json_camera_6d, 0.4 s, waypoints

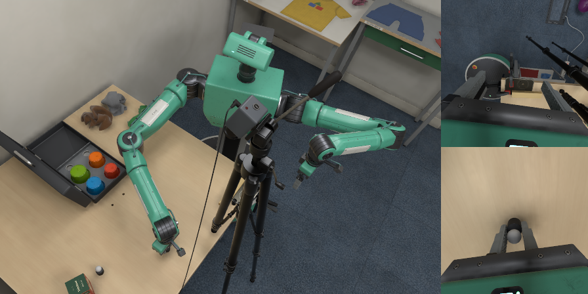R -222 413 1397, -11 57 82, -57 64 -52, 27. L 331 117 1351, -11 57 81, -64 59 -50, 110. Base. Camera 1418, 11 -58 -81
{"right": {"position": [-0.222, 0.413, 1.397], "rotation": [0.815, 0.520, -0.256, -0.570, 0.638, -0.518], "gripper": 0.027}, "left": {"position": [0.331, 0.117, 1.351], "rotation": [0.761, 0.575, -0.300, -0.639, 0.587, -0.498], "gripper": 0.110}, "base": [0.000, 0.000, 0.000]}

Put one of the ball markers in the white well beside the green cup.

{"right": {"position": [-0.229, 0.380, 1.365], "rotation": [0.815, 0.517, -0.260, -0.569, 0.635, -0.522], "gripper": 0.023}, "left": {"position": [0.331, 0.117, 1.351], "rotation": [0.762, 0.574, -0.301, -0.639, 0.587, -0.498], "gripper": 0.110}, "base": [0.000, 0.000, 0.000]}
